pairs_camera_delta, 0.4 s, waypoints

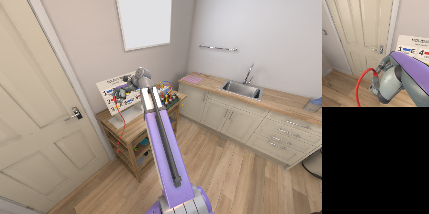R -261 -24 638, -37 92 9, -78 -37 50, 0, tips 17 37 103, 19 60 105, 7 32 69, -8 29 63, -17 31 55. Base. Head -40 36. Camera 1696, 0 -81 -59

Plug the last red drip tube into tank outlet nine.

position x=+0 y=+0 z=+0 rotation rx=+0.1 ry=+0.1 rz=+0.2 grip=+1 thumb thumb_x=+1 thumb_y=+10 thumb_z=-4 index index_x=+2 index_y=-11 index_z=-7 middle middle_x=+0 middle_y=+0 middle_z=+1 ring ring_x=+0 ring_y=+0 ring_z=+0 little little_x=+1 little_y=+0 little_z=+0 | base forward=+7 left=-35 turn_left=+0.0
